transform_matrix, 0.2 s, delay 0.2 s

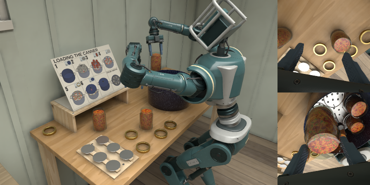R 500 -112 327, -30 17 -94, -50 -86 1, 66. L 379 261 253, 1 1 -100, -85 -53 -1, 80. Base. Camera -337 1092 765, 57 -69 -45, -77 -64 1
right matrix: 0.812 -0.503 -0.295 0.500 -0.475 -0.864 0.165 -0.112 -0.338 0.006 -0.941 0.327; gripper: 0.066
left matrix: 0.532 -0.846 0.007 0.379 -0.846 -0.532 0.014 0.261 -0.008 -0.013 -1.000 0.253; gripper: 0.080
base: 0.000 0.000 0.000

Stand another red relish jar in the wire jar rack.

right matrix: 0.812 -0.503 -0.296 0.499 -0.475 -0.864 0.167 -0.112 -0.339 0.005 -0.941 0.330; gripper: 0.056
left matrix: 0.532 -0.846 0.008 0.379 -0.846 -0.532 0.015 0.260 -0.009 -0.014 -1.000 0.253
base: -0.024 -0.037 0.000
